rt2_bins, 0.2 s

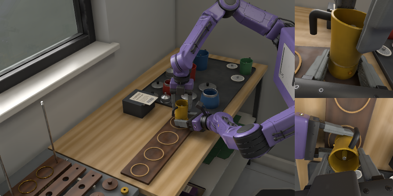R 521 -104 108, -1 0 -100, 98 -19 -1, 58. L 519 -101 36, 73 -61 -31, -64 -77 0, 59. Camera 592 1180 940, 5 -85 -52, -100 -3 -5

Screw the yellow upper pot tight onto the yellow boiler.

0 128 128 128 128 128 44 124 128 128 128 128 128 128 121
